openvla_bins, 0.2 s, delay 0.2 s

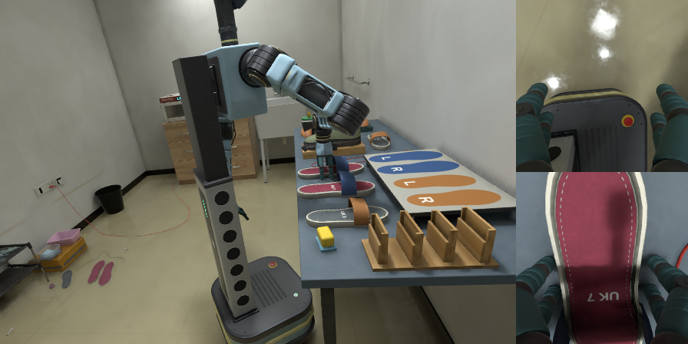R 286 -2 1175, 14 92 37, 11 -38 92, 96, tips 19 -56 131, 19 56 131, -19 57 131, -19 -57 131. L -126 269 1515, 18 77 61, 90 -37 21, 112, tips 19 66 131, 19 -66 131, -19 -66 131, -19 66 131. Base. Camera 1281, -14 -92 -37

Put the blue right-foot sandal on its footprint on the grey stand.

128 127 126 128 126 127 141 128 130 128 128 124 128 128 124 128 128 132 128 128 128 128 128 128 128 255 128 128 128 128 128 128 128 128 128 128 128 128 128 128 128
